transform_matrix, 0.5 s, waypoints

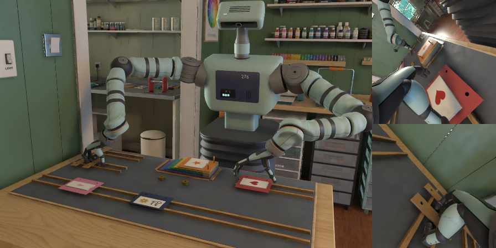R 499 -457 790, 0 -4 -100, 1 -100 4, 21, tips 13 16 91, 14 63 92, 5 37 62. L 423 157 817, 9 -3 -100, -1 100 -3, 81, tips 13 25 94, 18 -104 95, 3 -105 96. Base. Camera 1478 342 1267, -89 -37 -24, -39 92 2
right matrix: 1.000 0.008 0.002 0.499 0.009 -0.999 -0.039 -0.457 0.002 0.039 -0.999 0.790; gripper: 0.021; thumb: 0.013 0.016 0.091; index: 0.014 0.063 0.092; middle: 0.005 0.037 0.062
left matrix: -0.996 -0.008 0.087 0.423 -0.010 1.000 -0.027 0.157 -0.087 -0.028 -0.996 0.817; gripper: 0.081; thumb: 0.013 0.025 0.094; index: 0.018 -0.104 0.095; middle: 0.003 -0.105 0.096
base: 0.000 0.000 0.000

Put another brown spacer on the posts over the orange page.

right matrix: 1.000 0.017 -0.009 0.499 0.017 -0.999 -0.032 -0.457 -0.010 0.032 -0.999 0.790; gripper: 0.012; thumb: 0.014 0.021 0.091; index: 0.015 0.055 0.092
left matrix: -0.996 -0.006 0.090 0.423 -0.009 1.000 -0.029 0.157 -0.090 -0.030 -0.995 0.816; thumb: 0.012 0.025 0.094; middle: 0.004 -0.104 0.097
